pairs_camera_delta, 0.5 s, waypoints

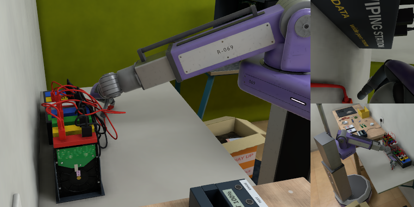R -175 -5 1334, 32 34 88, -86 -28 42, 0, tips 15 34 122, 16 62 122, 6 36 86, -9 31 79, -18 32 70. Base. Camera 604, 2 -90 -43

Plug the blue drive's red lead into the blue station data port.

position x=+12 y=+3 z=-6 rotation rx=+2.7 ry=-1.7 rz=+3.7 grip=+1 thumb thumb_x=+0 thumb_y=+1 thumb_z=+0 index index_x=+0 index_y=-1 index_z=+0 middle middle_x=+0 middle_y=+0 middle_z=+1 ring ring_x=+0 ring_y=+0 ring_z=-1 little little_x=+0 little_y=+0 little_z=+1 | base forward=+0 left=+0 turn_left=+0.0
